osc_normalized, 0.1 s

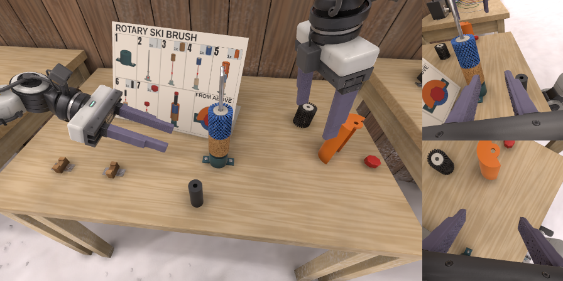R 485 -172 210, 7 -23 -97, -95 -30 0, 96. L 436 142 158, -1 -93 -37, -100 1 0, 45. Camera 148 8 487, 66 7 -75, 11 -99 0

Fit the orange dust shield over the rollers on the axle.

[0.048, -0.106, -0.035, 0.050, 0.003, -0.224, -0.57, 0.000, 0.000, 0.000, 0.000, 0.000, 0.000, 0.30]
